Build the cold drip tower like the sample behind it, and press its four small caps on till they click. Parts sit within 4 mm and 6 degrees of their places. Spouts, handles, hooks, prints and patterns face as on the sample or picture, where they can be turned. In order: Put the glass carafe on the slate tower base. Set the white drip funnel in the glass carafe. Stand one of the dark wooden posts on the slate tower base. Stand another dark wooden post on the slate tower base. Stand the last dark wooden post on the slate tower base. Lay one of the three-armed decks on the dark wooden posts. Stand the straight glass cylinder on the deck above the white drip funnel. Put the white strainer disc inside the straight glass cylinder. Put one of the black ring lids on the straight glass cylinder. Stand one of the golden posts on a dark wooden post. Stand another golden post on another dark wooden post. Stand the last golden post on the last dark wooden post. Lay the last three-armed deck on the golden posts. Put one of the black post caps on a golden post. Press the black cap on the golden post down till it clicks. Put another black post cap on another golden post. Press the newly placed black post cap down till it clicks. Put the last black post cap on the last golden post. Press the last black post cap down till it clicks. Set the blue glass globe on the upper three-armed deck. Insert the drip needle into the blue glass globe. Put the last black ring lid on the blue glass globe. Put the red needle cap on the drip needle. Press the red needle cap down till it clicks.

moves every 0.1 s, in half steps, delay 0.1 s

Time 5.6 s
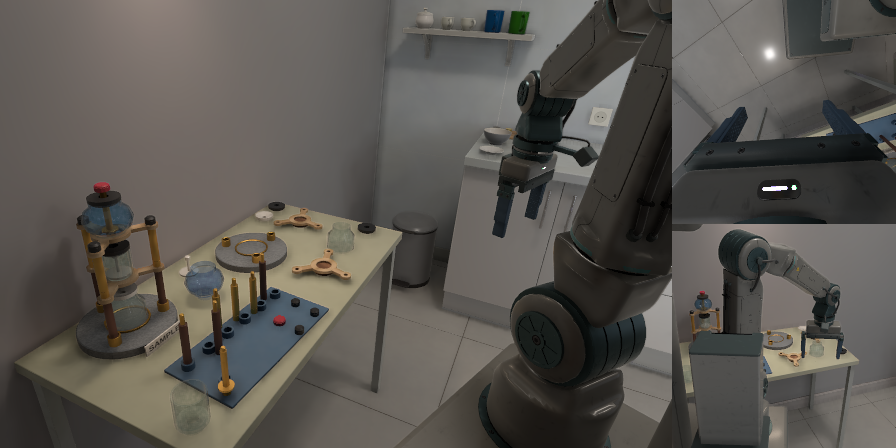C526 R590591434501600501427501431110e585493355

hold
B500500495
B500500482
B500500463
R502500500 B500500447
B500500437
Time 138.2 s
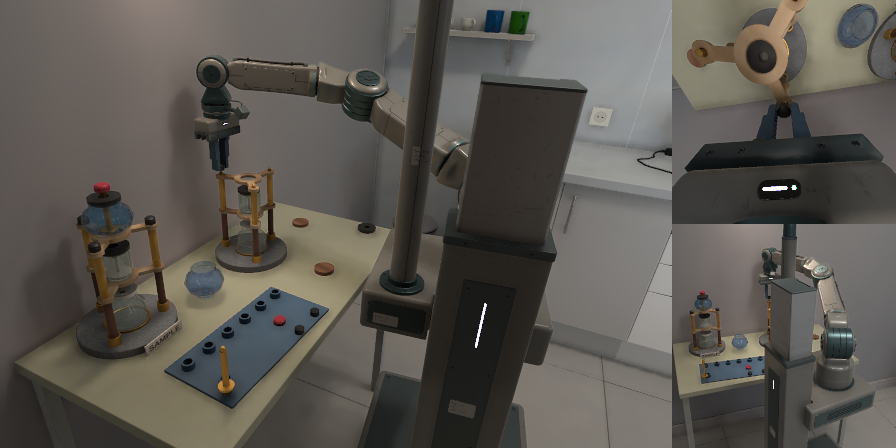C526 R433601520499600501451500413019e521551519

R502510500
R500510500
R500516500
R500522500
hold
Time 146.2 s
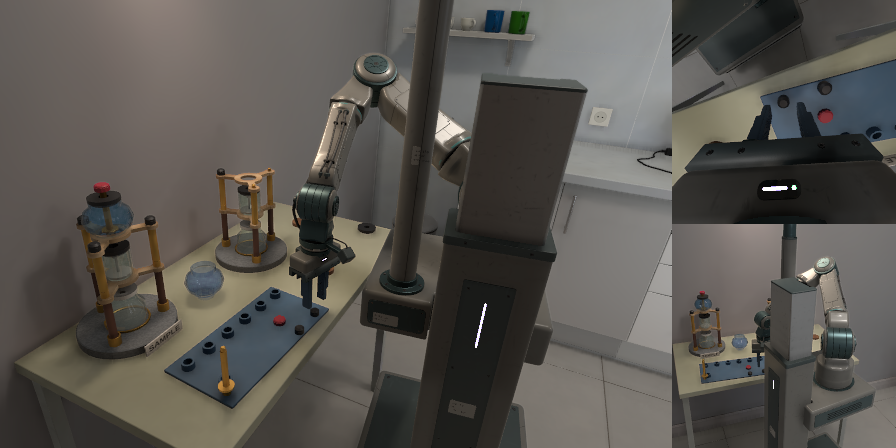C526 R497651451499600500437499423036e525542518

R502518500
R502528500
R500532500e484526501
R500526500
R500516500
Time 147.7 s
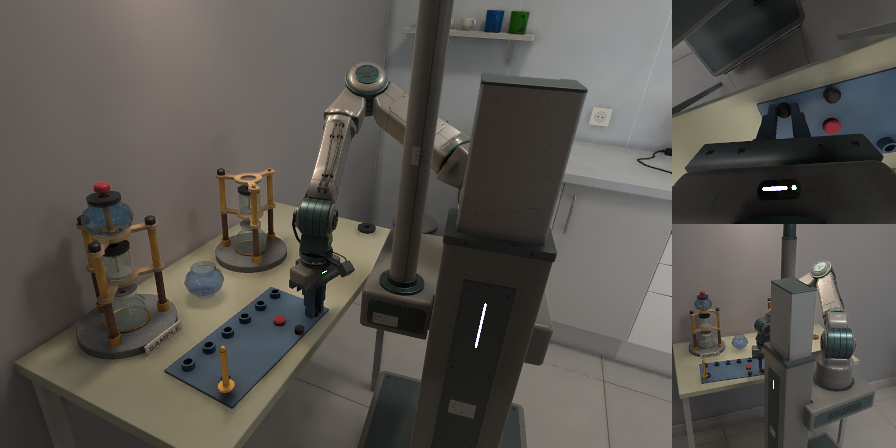C526 R497658451499600500437499423019e522547518

R499468512
R494452536
R487440559e566464539
R480432575e578466546
R476430581e580470540
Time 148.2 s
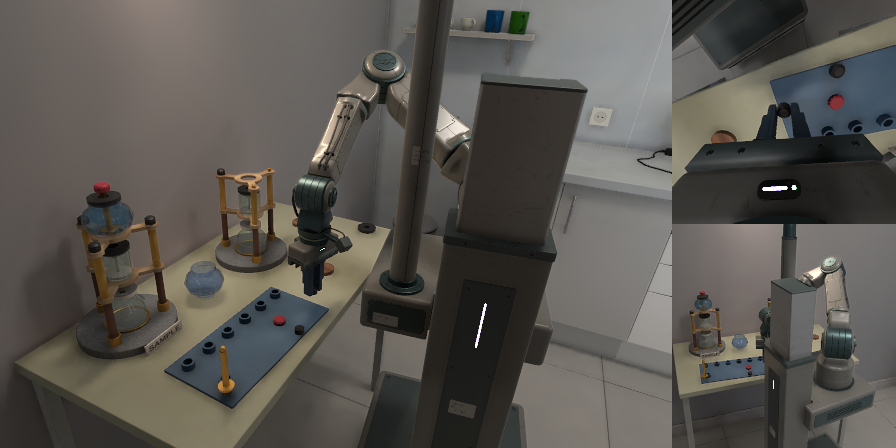C526 R495645462499600500437499423019e535539525

R472430583e574474534
R468430582e565482527
R464430580e555486521
R462430580e547490516
R462430580e537494514
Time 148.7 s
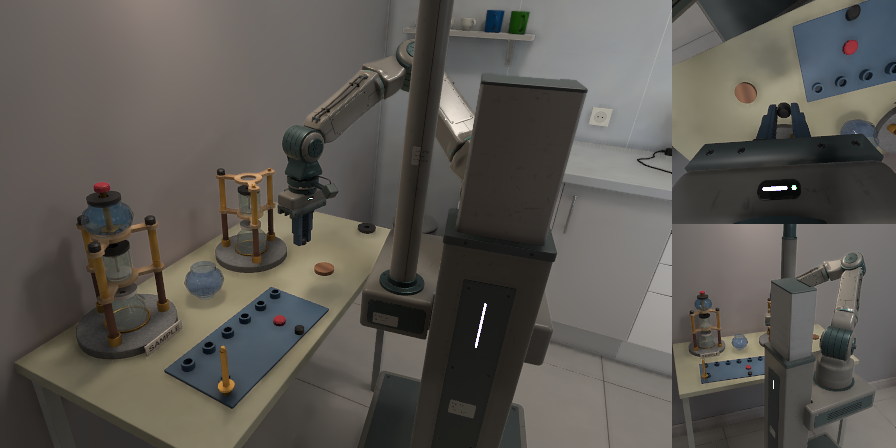C526 R486626484499600500437499423019e553534532

R460432580e528496509
R458434578e518498507
R456436580e510500505
R454438582e500504502
R454440584e492508502
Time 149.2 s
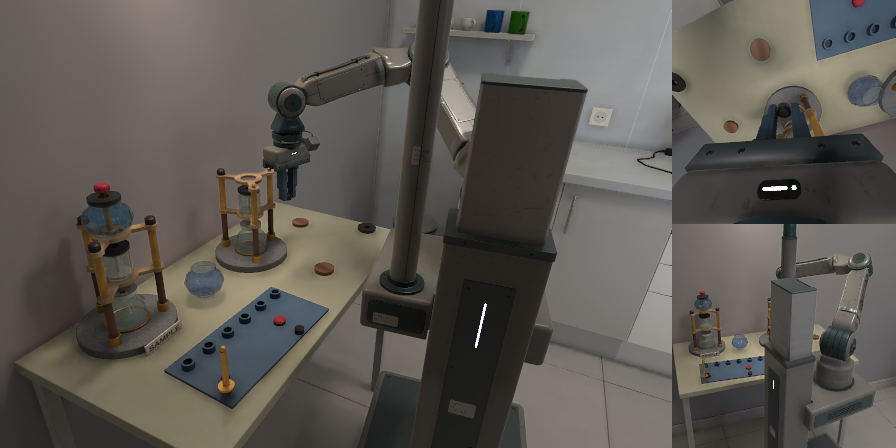C526 R474608506499600500436500423019e557534534

R452446586e484510501
R453454586e478514501
R458472580
R466490570
R480506547
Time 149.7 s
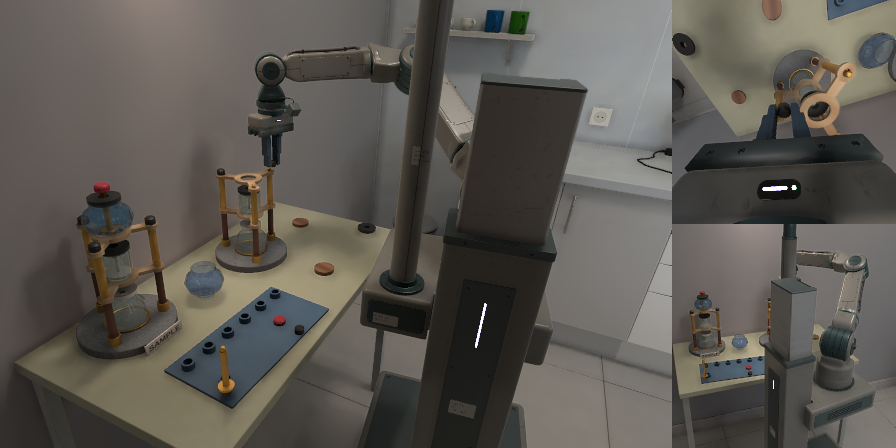C526 R463598528500600500436500423019e551538535

R491512522
R498510506
hold
hold
hold
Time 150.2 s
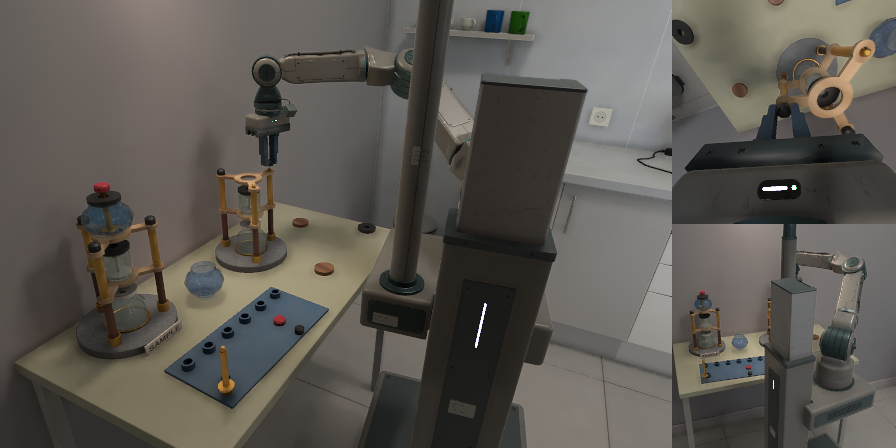C526 R462600531499600501436500423019e550540535

hold
R500502500
R502504500
R502508500
R502510500
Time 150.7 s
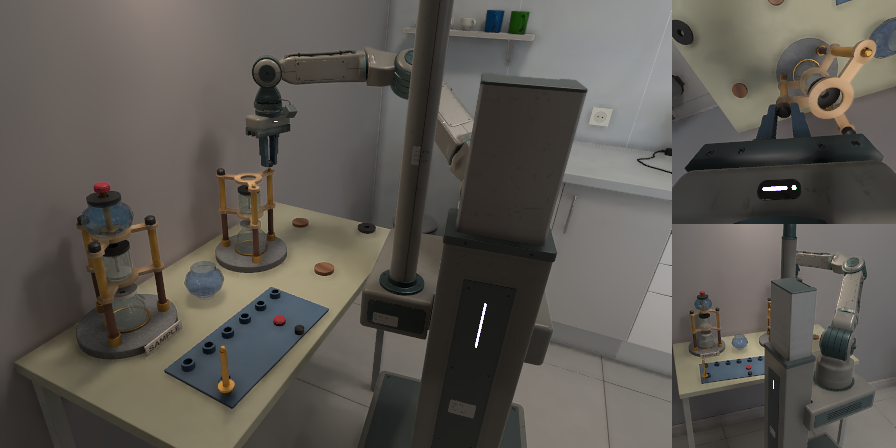C526 R462601531499600501436500423019e550540535

R500510500
R500510500
R500516498
R500522500e502514508
R500514500
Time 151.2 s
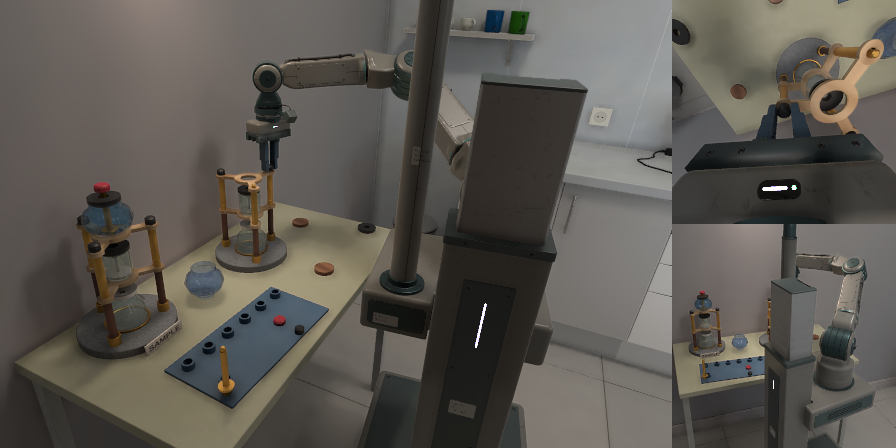C526 R462604531499600501436500423019e550541536

R502514500
hold
hold
hold
R500506502
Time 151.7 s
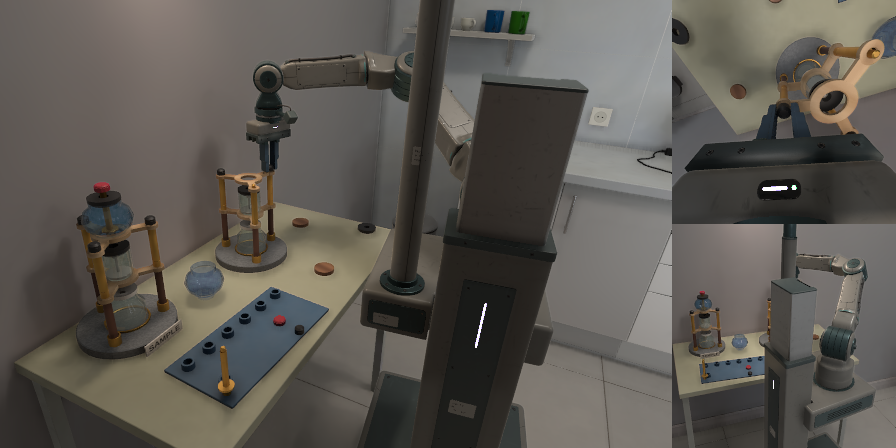C526 R462604531499600501436500423019e551542536

R500500502
R500498500500500500500
R502498500500500500515
hold
R500498500
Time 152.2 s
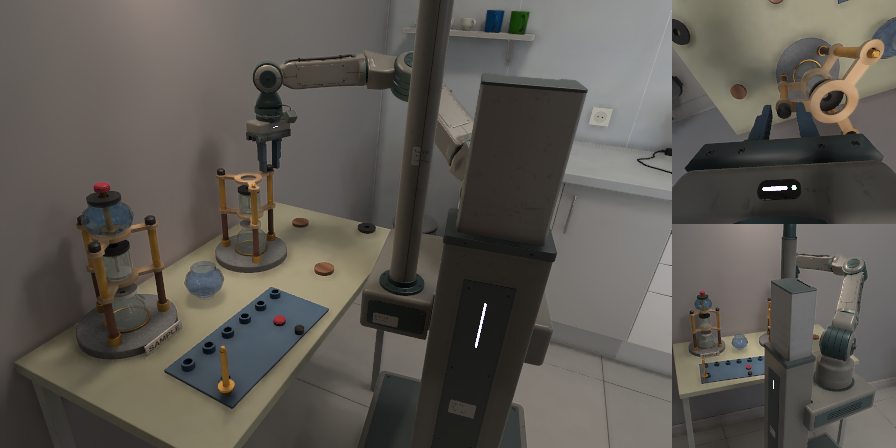C526 R462604531499600501436500423034e551541536

hold
hold
R500488500
R500476500
R500474498
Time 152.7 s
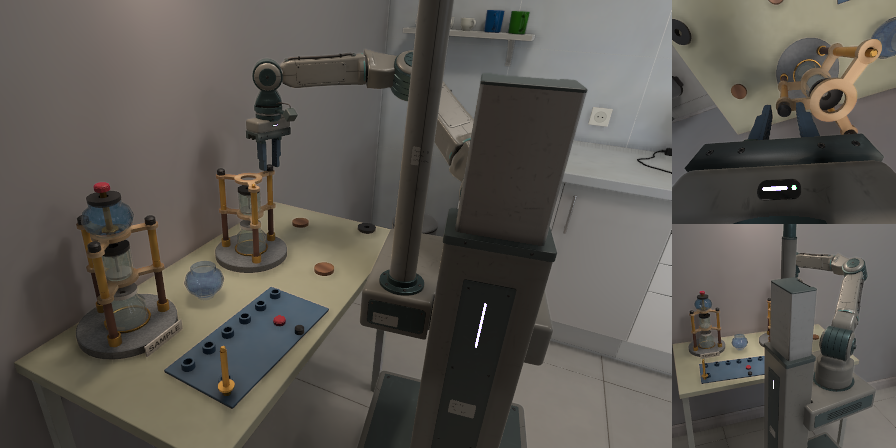C526 R462601531499600501436500423034e550540535

R502480498
R502488500
hold
hold
R500500500500500500466
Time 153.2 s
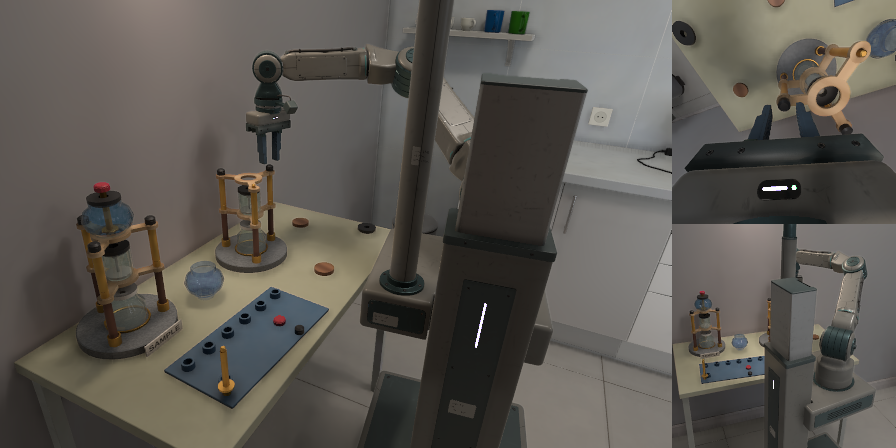C526 R462598531499600501436500423034e551539535

hold
hold
hold
hold
R500508500
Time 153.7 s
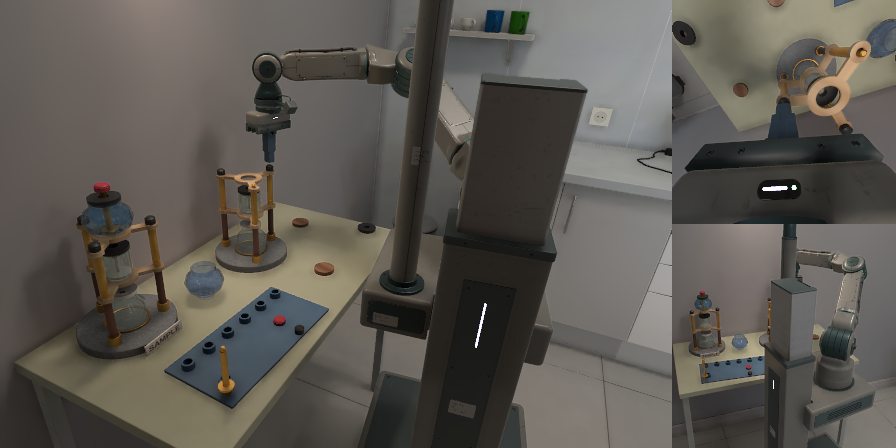C526 R462598531499600501436500423000e551539535

R500516500
R502522500
R502524498e501514510
R502532500
R500542500
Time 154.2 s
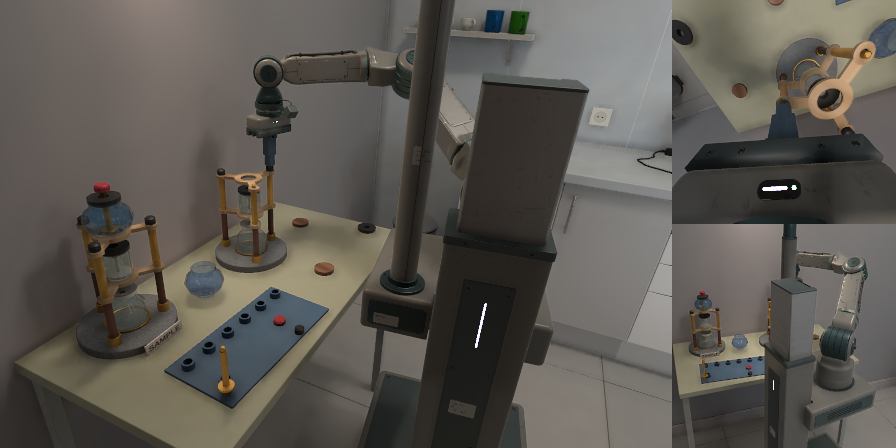C526 R462600531498600501436500423000e551540536

R500544500
hold
hold
R500538502
R500518502
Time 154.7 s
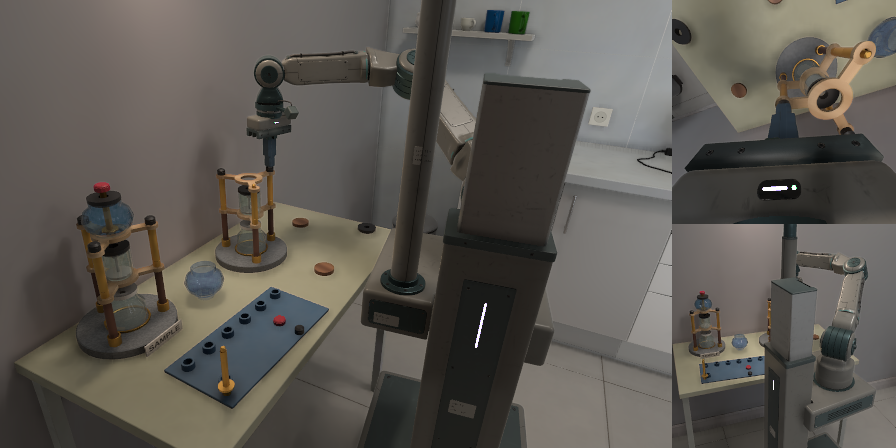C526 R462601531498600501436500423000e551540536

R500496502
R500486502
R500482500
R500488500
R500496500
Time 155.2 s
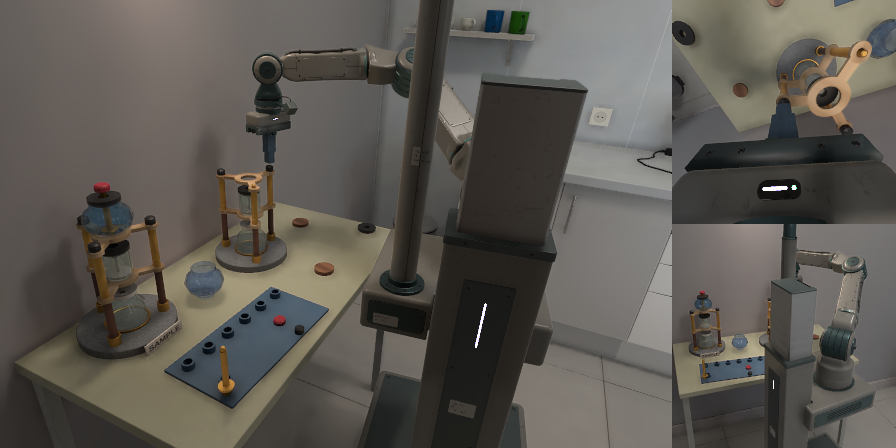C526 R462598531499600501436500423000e551539534

hold
hold
R504488494e504500502
R509480484
R520490457500496500500
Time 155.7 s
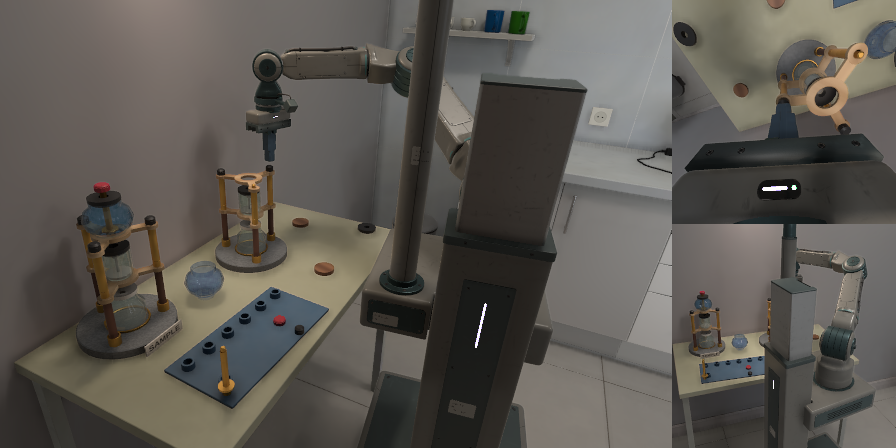C526 R463596530499600501436500423000e551538534

R528508427500494500536
R533522410500490500500e518482495
R533530404500488500500e510488497
R533536402500488500500e502492494
R531540401500488500500e494494492
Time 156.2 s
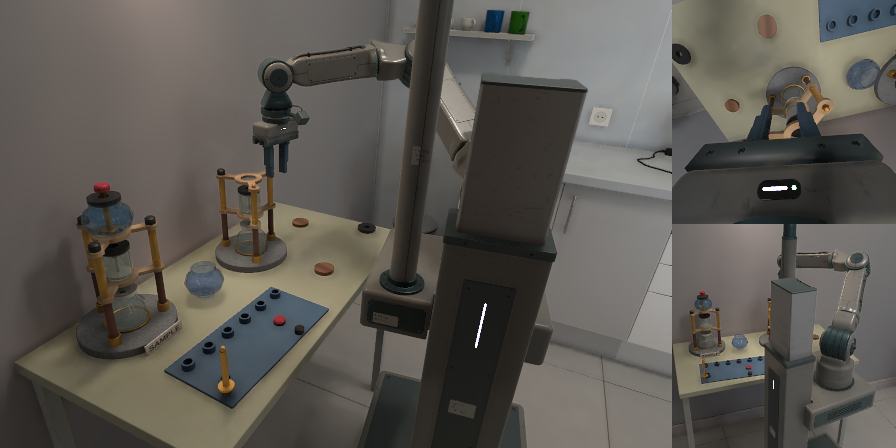C526 R471602506499600501444500417036e555533533

R529542401498486500500e487496489
R529544403498486500500e479498489
R529546405500488500500e473500487
R529550407500488500500e465504484
R527552407498488500500e459506480
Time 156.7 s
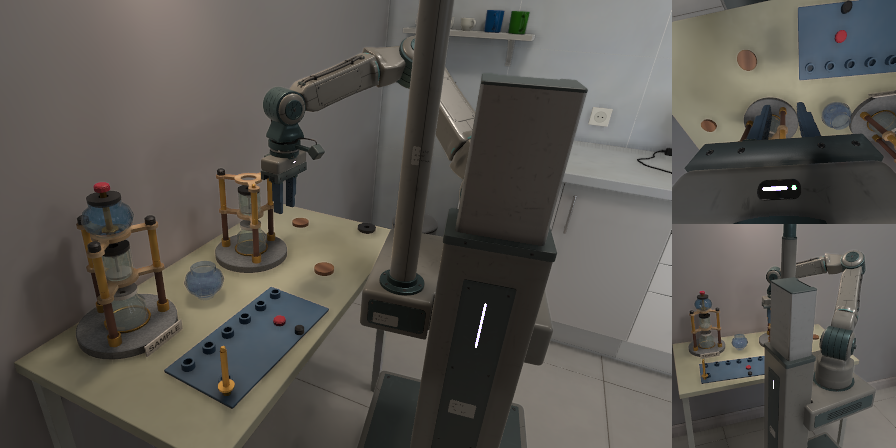C526 R479614480499600501454500411036e549533529

R525554409498488500500e451508475
R525556409500486500500e445512471
R525558411500486500500e440516467
R525560413498488500500e436520463
R522564415498488500500e432524458
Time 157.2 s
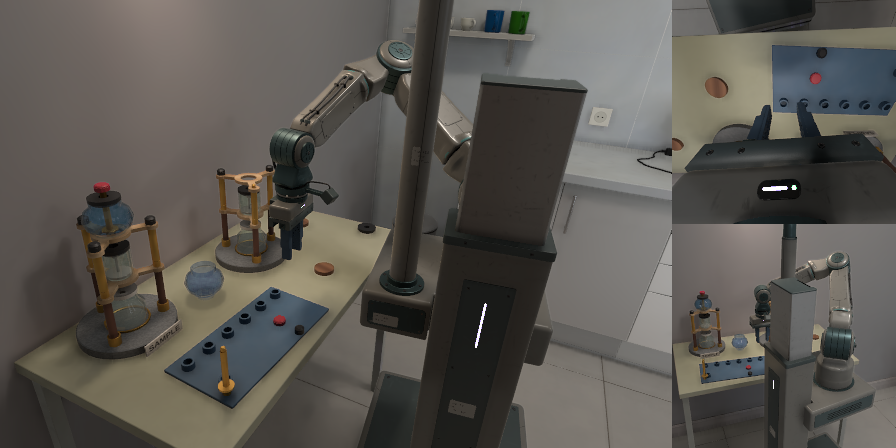C526 R485630456499600500465500406036e534536521

R522568417500488500500e430530454
R520570421500488500500e430536450
R515564435500490500500e438536455
R513556451500492500500
R508540470
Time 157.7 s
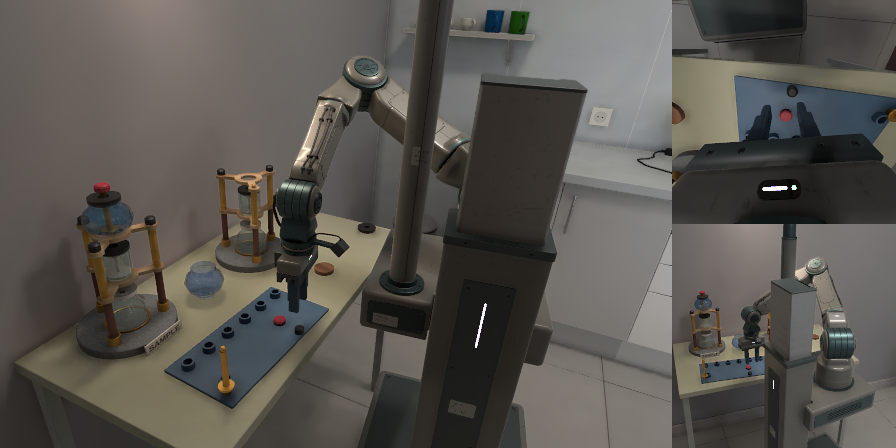C526 R490647437499600500474500403036e516545509

R503524486
R500510496
hold
hold
hold
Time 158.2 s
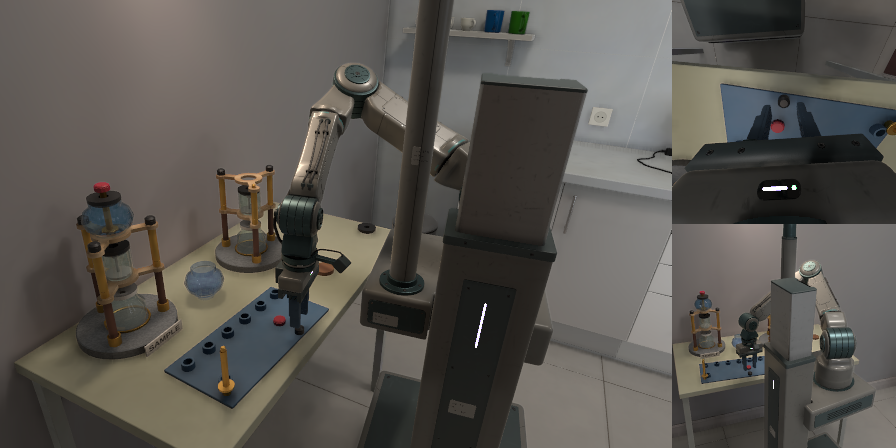C526 R490651435499600500475500403036e514547507

hold
R502508500
R502518500
R500528500
R500532502
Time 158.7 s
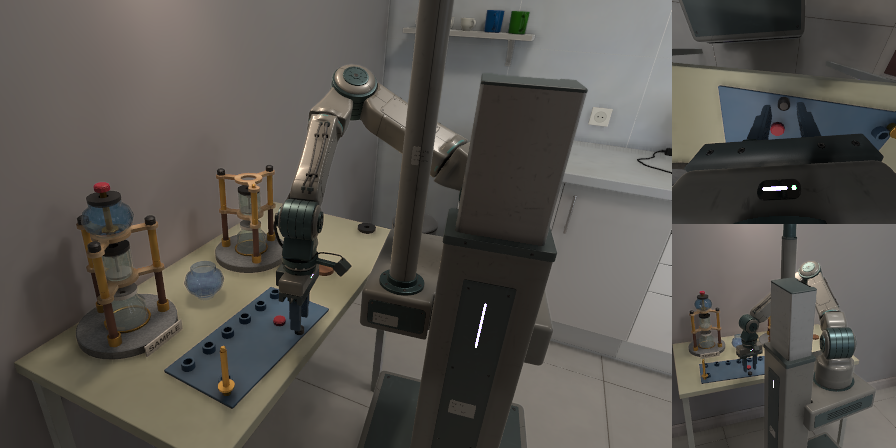C526 R490654435499600500475500403036e513548506

R500526500
R500516500
hold
R500502500
R500500500500500500464
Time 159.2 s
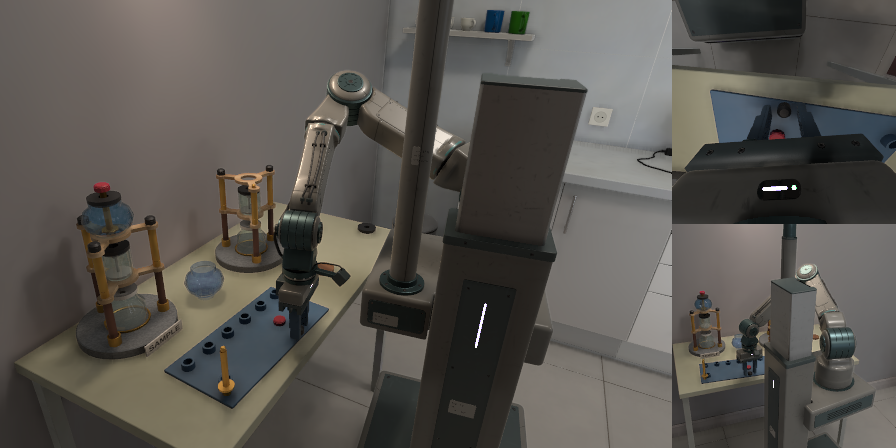C526 R490658435499600500475500403036e511551506

hold
hold
hold
hold
hold
